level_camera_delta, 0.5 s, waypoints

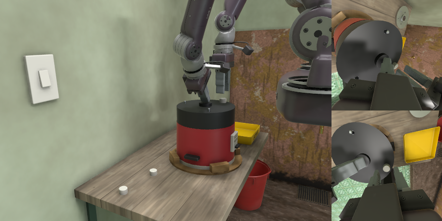R 197 158 889, 1 100 0, 52 -1 86, 42. L 129 181 849, 31 77 56, 39 -64 67, 0. Base. Camera 402, -1 25 97, 100 3 0

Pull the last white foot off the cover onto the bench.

R501535499500500500500 L501508500499500500500 B500500500
